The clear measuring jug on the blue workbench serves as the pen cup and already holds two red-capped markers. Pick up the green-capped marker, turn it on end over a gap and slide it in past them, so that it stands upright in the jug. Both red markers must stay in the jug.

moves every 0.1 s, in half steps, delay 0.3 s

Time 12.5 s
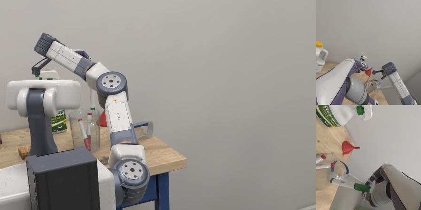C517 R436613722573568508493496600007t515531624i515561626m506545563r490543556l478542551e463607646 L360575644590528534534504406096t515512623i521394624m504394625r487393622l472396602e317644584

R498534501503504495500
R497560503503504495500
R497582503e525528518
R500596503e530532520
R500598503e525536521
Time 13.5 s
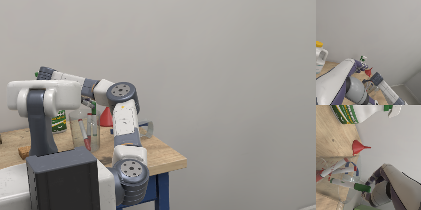C517 R435642723575565508495493600007t515531624i515561626m506545563r490543556l478542551e470617652 L360575644590528534534504406096t515512623i521394624m504394625r487393622l472396602e317644584

R500520500
hold
hold
R500502500
hold
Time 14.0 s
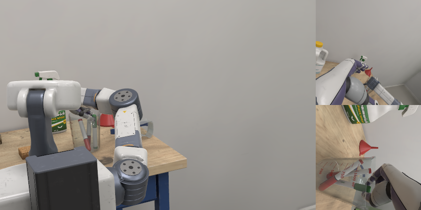C517 R434652723575566508495494600007t515531624i515561626m506545563r490543556l478542551e472623654 L360575644590528534534504406096t515512623i521394624m504394625r487393622l472396602e317644584

hold
R500500500t501508498i501491498
R500498500t501500500i500499500
R500488500t500498500i500502500
R500474500t500496500i500504500
R500448500t500490500i500511499m500500502r500499502l500499501
R497424497t500484500i500516499m500499506r501497503l500498504
R485406497t500489500i500512499m500499504r500499505l500499503e466456479
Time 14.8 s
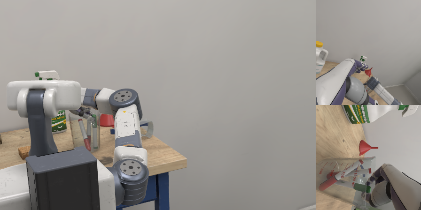C517 R434652723575566508495494600009t515529625i515562626m506545563r490543556l478542551e472623654 L360576644590528534534504406096t515512623i521394624m504394625r487393622l472396602e317644584

R468402496m500500506r500499504l501499505
R450408493i500501500m500500505
R438420492m500500505r500500502l501499504
R446440495t500501500m500499503r500500502
R461456497r500500502
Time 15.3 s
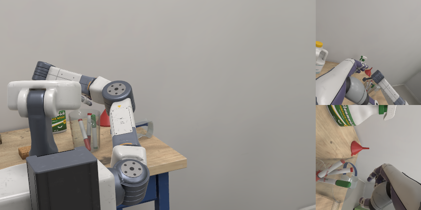C517 R431632722575566508495494600031t515515625i515578625m506544568r490541561l478540555e465614650 L360575644590528534534504406096t515512623i521394624m504394625r487393622l472396602e317644584

R483478499r500500502l500500501
R494492500m500500501r500500502
Rr500500502
hold
hold
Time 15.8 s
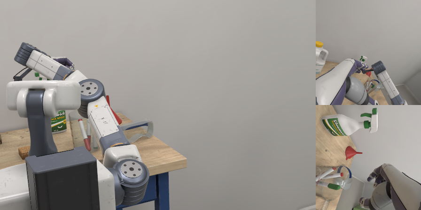C517 R420618720575566508495494600030t515516625i515578625m506543574r490541564l479539559e446611642 L360575644590528534534504406096t515512623i521394624m504394625r487393622l472396602e317644584

hold
hold
hold
hold
hold
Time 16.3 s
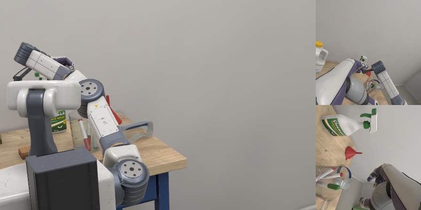C517 R420618720575566508495494600030t515516625i515578625m506544574r490541566l478539559e445611642 L360575644590528534534504406096t515512623i521394624m504394625r487393622l472396602e317644584

hold
hold
hold
hold
hold
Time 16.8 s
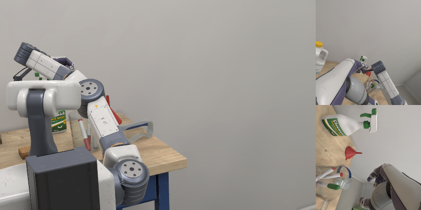C517 R420618720575566508495494600030t515516625i515578625m506544574r490541566l478539559e446611642 L360575644590528534534504406096t515512623i521394624m504394625r487393622l472396602e317644584

hold
hold
hold
hold
hold
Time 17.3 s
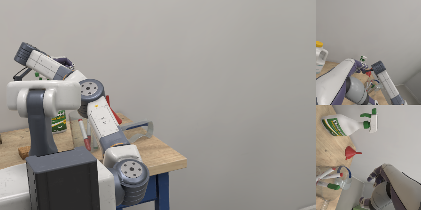C517 R420618720575566508495494600030t515516625i515578625m506544574r490541566l478539559e446611642 L360575644590528534534504406096t515512623i521394624m504394625r487393622l472396602e317644584

done
